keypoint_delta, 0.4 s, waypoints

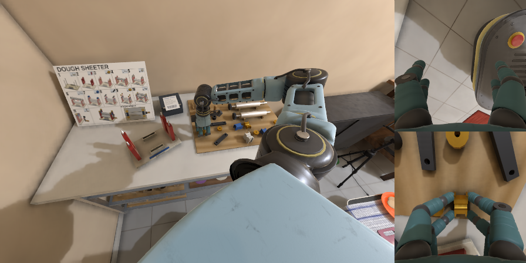R 24 530 419, 0 100 0, 24 1 -97, 18, tips 19 -16 131, 19 18 131, -19 18 130, -19 -16 131. L -237 983 -250, 0 100 0, 72 0 70, 112, tips 19 66 131, 19 -66 131, -19 -66 131, -19 66 131. Base. Head -44 52. Camera 1357, 0 78 62, 100 0 0

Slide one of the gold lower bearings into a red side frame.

R493448497504501485495500514t500509496i500485494m500486495r500514495 L500500500 B500500500
